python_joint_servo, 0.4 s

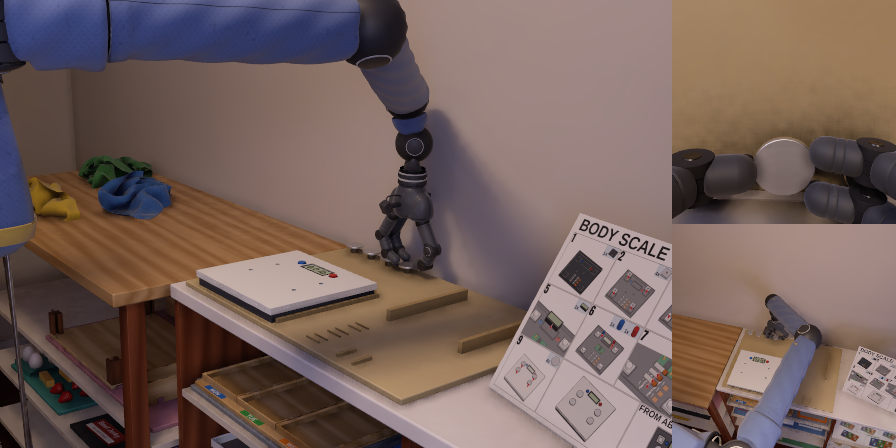R joints 91 14 -115 61 -65 12 50, 964 -91 28, 2 4 -100, -1 100 4, 30, tips 0 -28 158, 15 24 160, -15 24 160. Torso joints 802. Base. Camera -240 -1405 588, 59 77 -26, 80 -61 2
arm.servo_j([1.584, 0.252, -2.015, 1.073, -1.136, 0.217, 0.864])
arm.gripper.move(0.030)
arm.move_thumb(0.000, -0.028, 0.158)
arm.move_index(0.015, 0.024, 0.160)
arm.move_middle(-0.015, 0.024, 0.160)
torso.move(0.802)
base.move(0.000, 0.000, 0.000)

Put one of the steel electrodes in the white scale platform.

arm.servo_j([1.634, 0.280, -1.986, 1.136, -1.184, 0.219, 0.884])
arm.gripper.move(0.014)
arm.move_thumb(0.000, -0.021, 0.155)
arm.move_index(0.015, 0.019, 0.158)
arm.move_middle(-0.015, 0.019, 0.158)
